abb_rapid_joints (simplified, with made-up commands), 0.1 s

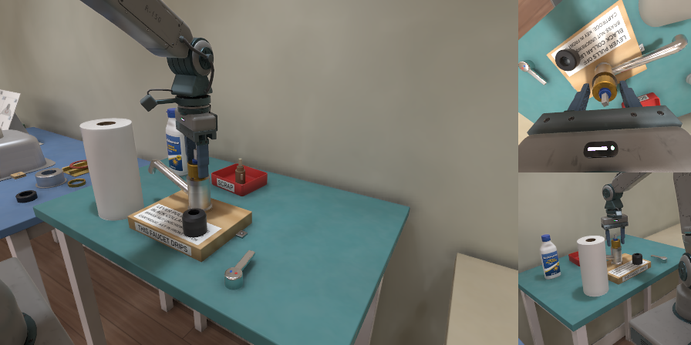R joints 27 14 36 110 -9 59 -151, 490 29 133, -1 1 -100, 29 96 1, 55. Torso joints 435. Camera 100 -495 385, 69 61 -38, 67 -75 1
MoveAbsJ [27.5,14.1,36.0,110.2,-9.1,58.9,-150.9], v10, fine, tool0;
g_MoveTo 55.4;
Set_torso [434.5];

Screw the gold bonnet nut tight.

MoveAbsJ [27.5,14.1,36.0,110.2,-9.0,58.8,-151.1], v10, fine, tool0;
